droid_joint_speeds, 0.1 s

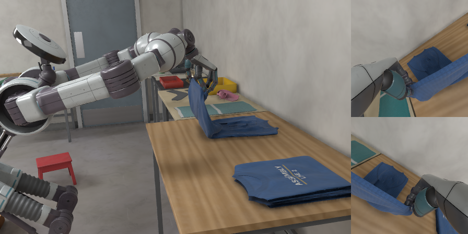R joints 144 35 -90 84 78 -82 54, 889 -126 273, -8 2 -100, 100 -6 -8, 0, tips 11 58 149, 30 60 152, 4 70 156. L joints 138 37 -81 81 -104 82 -140, 907 171 269, -8 0 -100, -99 6 8, 0, tips 20 -48 154, 30 -64 155, 3 -61 154. Torso joints 273. Base. Camera 449 -1665 608, 18 94 -28, 98 -20 -5

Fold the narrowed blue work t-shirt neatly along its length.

[0.04, 0.05, 0.02, 0.11, 0.00, -0.03, 0.05, 1.00, 0.000, 0.000, 0.000, 0.000, 0.000, 0.000, 0.000, 0.000, 0.000, 0.04, 0.05, 0.01, 0.11, 0.00, 0.04, 0.06, 1.00, 0.000, 0.000, 0.000, 0.000, 0.000, 0.000, 0.000, 0.000, 0.000, 0.000, 0.012, 0.000, 0.00]
